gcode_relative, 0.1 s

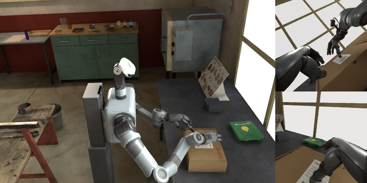R 605 -8 121, 20 55 -81, 95 10 30, 96, tips 17 -13 122, 29 104 124, 6 107 125, -18 107 121. L 473 101 134, 67 -25 -70, -66 23 -71, 22, tips 17 -27 124, 25 -66 125, 6 -66 124, -14 -66 121. Base. Camera 191 -1305 1210, -3 87 -48, 100 1 -4

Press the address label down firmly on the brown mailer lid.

T1 G91 G1 X-3.2 Y0.0 Z0.8
T2 G91 G1 X0.0 Y0.0 Z0.0 A0.0 B0.0 C0.0 S22.4
